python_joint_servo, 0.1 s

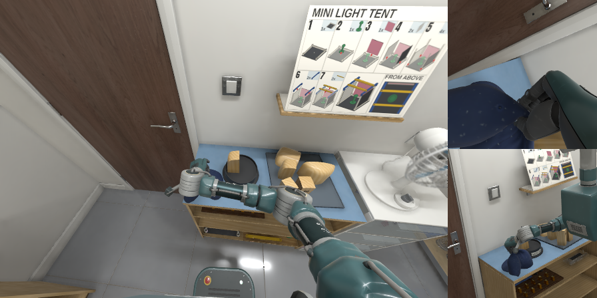R joints 46 8 -81 96 -2 -88 52, 507 113 99, 26 -31 -92, 92 38 13, 0, tips 17 35 122, 22 49 125, 5 44 124, -12 49 119, -28 87 110. Torso joints 839. Base. Camera 131 2 708, 66 3 -75, 4 -100 0
arm.servo_j([0.803, 0.143, -1.411, 1.676, -0.036, -1.544, 0.901])
arm.gripper.move(0.000)
arm.move_thumb(0.017, 0.035, 0.122)
arm.move_index(0.022, 0.049, 0.125)
arm.move_middle(0.005, 0.044, 0.124)
arm.move_ring(-0.012, 0.049, 0.119)
arm.move_little(-0.028, 0.087, 0.110)
torso.move(0.839)
base.move(0.000, 0.000, 0.000)

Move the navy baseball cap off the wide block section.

arm.servo_j([0.803, 0.142, -1.411, 1.674, -0.034, -1.542, 0.900])
arm.move_thumb(0.020, 0.068, 0.105)
arm.move_index(0.018, 0.025, 0.113)
arm.move_middle(0.006, 0.036, 0.118)
arm.move_little(-0.028, 0.088, 0.110)
